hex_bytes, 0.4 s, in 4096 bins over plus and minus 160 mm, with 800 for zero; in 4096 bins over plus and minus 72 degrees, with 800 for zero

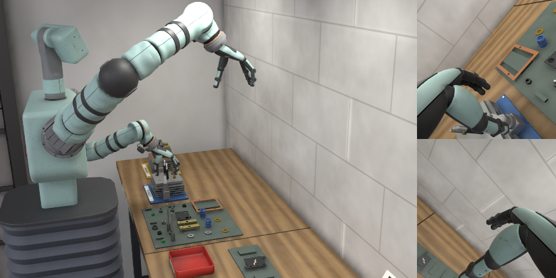R 61 292 1412, 0 100 0, 97 0 24, 81, tips 13 -10 103, 18 89 104, 3 90 105. L -187 747 1920, 0 100 0, -98 0 -19, 60, tips 13 -4 105, 20 -76 106, 5 -76 106. Base. Camera 1756, -1 30 95, 100 3 0

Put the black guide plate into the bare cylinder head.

80080080080080080000080080080080080080080080080096F7A98968028009D31228008118018007EA8008007E6801800800800
